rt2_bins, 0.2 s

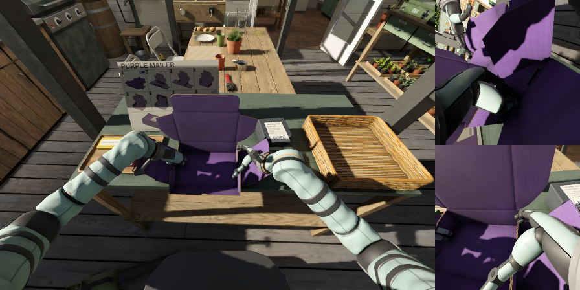R 446 -59 89, -1 75 -66, 95 -20 -23, 81, tips 12 -31 89, 18 110 90, 4 111 91. L 488 151 18, 31 -1 -95, 2 100 -1, 0, tips 13 -32 103, 18 -42 104, 4 -41 105. Base. Head 0 45. Camera 130 0 578, 63 0 -78, 0 -100 0

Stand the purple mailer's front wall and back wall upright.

0 128 132 121 127 122 125 0 128 128 128 128 128 128 128 128 128 128 128 128 128 128 128 255 128 128 128 128 128 128 128 128 128 128 128 128 128 128
